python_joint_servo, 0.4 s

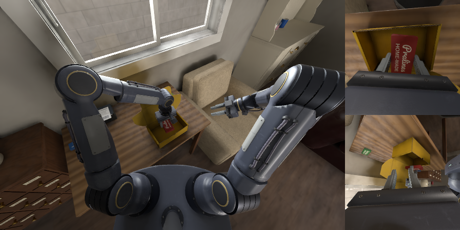R joints -6 30 -44 101 53 77 30, 451 -238 973, 17 77 -62, -98 9 -16, 30. L joints -10 43 21 104 -41 54 84, 419 37 890, -1 1 -100, -44 90 1, 55. Torso joints 501. Base. Head 0 54. Camera 46 -1 1504, 58 0 -81, 0 -100 0
right.servo_j([-0.109, 0.530, -0.766, 1.769, 0.933, 1.343, 0.526])
right.gripper.move(0.030)
left.servo_j([-0.180, 0.743, 0.370, 1.821, -0.717, 0.939, 1.470])
left.gripper.move(0.055)
torso.move(0.501)
base.move(0.000, 0.000, 0.000)
head.move(-0.001, 0.950)

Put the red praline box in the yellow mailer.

right.servo_j([-0.110, 0.529, -0.766, 1.770, 0.933, 1.344, 0.525])
left.servo_j([-0.281, 0.868, 0.332, 1.618, -0.674, 0.995, 1.601])
left.gripper.move(0.052)
